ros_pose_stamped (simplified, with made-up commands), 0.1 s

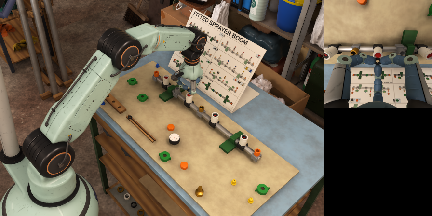R 597 28 113, 0 0 -100, 50 87 0, 13, tips 0 -15 132, 13 8 132, -12 7 132. Base. Camera -193 -727 1104, 46 54 -71, 76 -65 0
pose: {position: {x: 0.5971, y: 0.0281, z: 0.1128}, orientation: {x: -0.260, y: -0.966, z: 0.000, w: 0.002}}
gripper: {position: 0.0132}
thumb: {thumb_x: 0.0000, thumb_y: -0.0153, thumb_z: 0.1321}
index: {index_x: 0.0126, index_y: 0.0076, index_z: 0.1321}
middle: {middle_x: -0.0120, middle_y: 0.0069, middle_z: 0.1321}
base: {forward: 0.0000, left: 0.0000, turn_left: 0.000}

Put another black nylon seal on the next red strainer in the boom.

pose: {position: {x: 0.6005, y: 0.0277, z: 0.1121}, orientation: {x: -0.260, y: -0.966, z: 0.000, w: -0.001}}
gripper: {position: 0.0000}
thumb: {thumb_x: 0.0000, thumb_y: -0.0125, thumb_z: 0.1308}
index: {index_x: 0.0091, index_y: 0.0041, index_z: 0.1293}
middle: {middle_x: -0.0094, middle_y: 0.0045, middle_z: 0.1302}
